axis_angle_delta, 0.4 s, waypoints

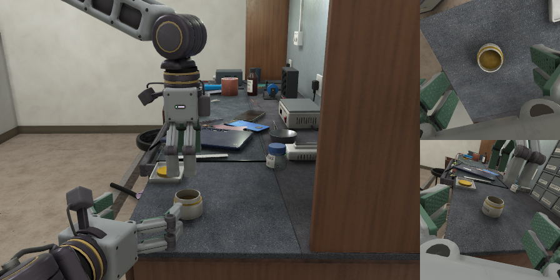R 512 346 72, 21 97 -9, 98 -21 0, 112. L 558 472 108, 0 0 -100, -7 100 0, 112. Camera 678 -145 356, -11 94 -31, 99 11 -2

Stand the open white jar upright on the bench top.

right position: 0.0 0.0 0.0
left position: 0.1 0.0 4.2; rotation: 0.07 0.99 0.11 0.3
